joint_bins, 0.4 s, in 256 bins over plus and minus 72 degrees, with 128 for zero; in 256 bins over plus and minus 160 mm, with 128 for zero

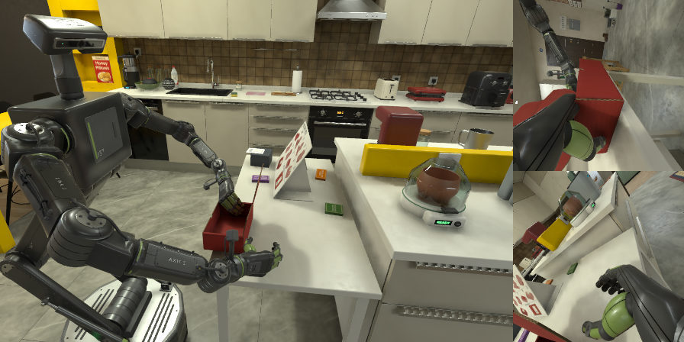R joints 68 40 -105 60 24 29 143, 618 -147 837, 3 97 -23, 98 -7 -19, 63, tips 15 8 125, 21 85 125, 4 85 125, -12 86 122, -28 88 109. L joints 43 49 -73 92 -58 20 59, 505 119 764, 67 -27 -69, 19 96 -19, 4, tips 10 -33 123, 19 -51 124, 3 -52 125, -13 -53 122, -27 -57 109. Torso joints 393. Base. Camera 630 -802 1394, -5 90 -43, 100 7 2

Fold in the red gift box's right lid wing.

126 131 131 138 129 121 124 166 128 128 128 128 128 128 128 128 128 128 128 128 128 128 128 128 128 128 128 128 128 128 0 128 128 128 128 128 128 128 128 128 128 128 128 128 128 128 128 128 128 128
